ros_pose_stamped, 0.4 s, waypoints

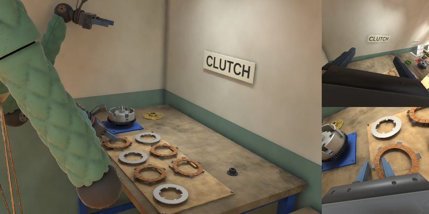R 607 128 847, 78 -6 -63, -14 -99 -8, 36. L 720 351 1298, 74 -65 -18, -66 -75 2, 110. Camera -54 -1024 1416, 59 74 -31, 79 -61 4
right_pose: {position: {x: 0.6071, y: 0.1285, z: 0.8472}, orientation: {x: -0.898, y: 0.081, z: -0.432, w: 0.008}}
right_gripper: {position: 0.0362}
left_pose: {position: {x: 0.7196, y: 0.3505, z: 1.2985}, orientation: {x: 0.722, y: -0.264, z: 0.596, w: 0.232}}
left_gripper: {position: 0.1100}

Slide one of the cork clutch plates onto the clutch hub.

right_pose: {position: {x: 0.6069, y: 0.1287, z: 0.8483}, orientation: {x: -0.898, y: 0.081, z: -0.432, w: 0.008}}
right_gripper: {position: 0.0002}
left_pose: {position: {x: 0.7197, y: 0.3507, z: 1.2984}, orientation: {x: 0.722, y: -0.264, z: 0.596, w: 0.233}}
